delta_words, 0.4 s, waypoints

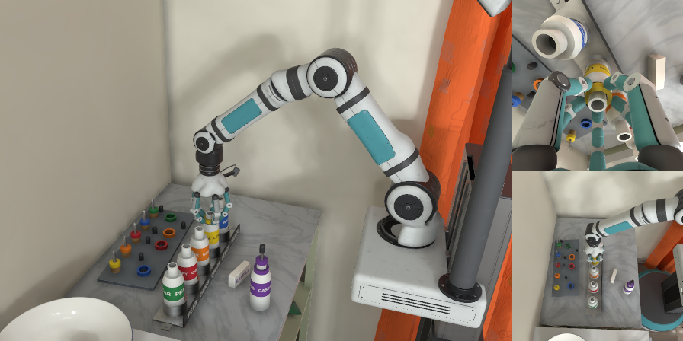R -107 854 1326, 1 100 -1, -21 0 -98, 38, tips 0 -26 146, 26 -8 147, 17 22 147, -16 22 147, -25 -8 146. Base. Camera 995, 2 46 89, 100 -4 0

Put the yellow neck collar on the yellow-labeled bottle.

R left 11 up 42 away 12 tipaway 0 open 20t500488500i511496499m506509500r493509500l489496500 B500500500
